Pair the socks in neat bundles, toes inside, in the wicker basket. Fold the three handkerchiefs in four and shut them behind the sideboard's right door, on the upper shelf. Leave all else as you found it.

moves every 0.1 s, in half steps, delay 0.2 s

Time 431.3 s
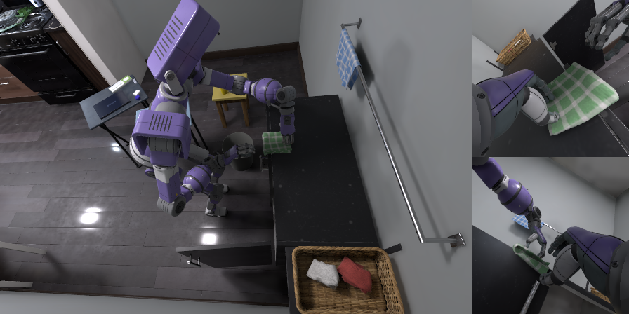C558 R487738405593535507535406502050t515514624i521579625m504579625r488580622e398722336 L529734414506600500504499600030t515476624i521431625m504431625r487430622e475701482

R522502537499512502500
R528502526499508502500
R539502515500506500500
R542502508500506500500
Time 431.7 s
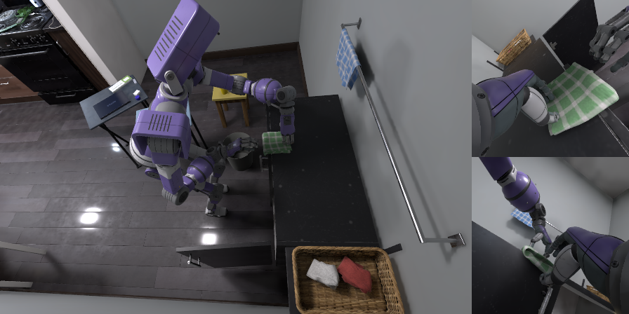C558 R492739412593536500536407500050t515514624i521579625m504579625r488580622e400726348 L529733414506600500504499600030t515476624i521431626m504431625r487430622e475701482

R540502503502506501500e528508517
R526500499 Li500498500
hold
L500502500500500500500
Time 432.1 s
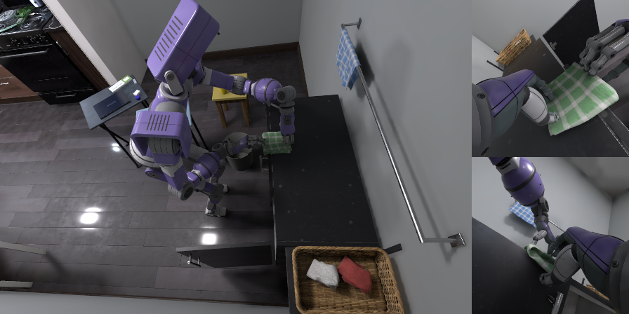C558 R499739412593536497536407498050t515514624i521579625m504579625r488580622e405728353 L529734414506600500504500600030t515476624i521431626m504431625r487430622e475701483

hold
hold
R504502500
R511502500
R518500498
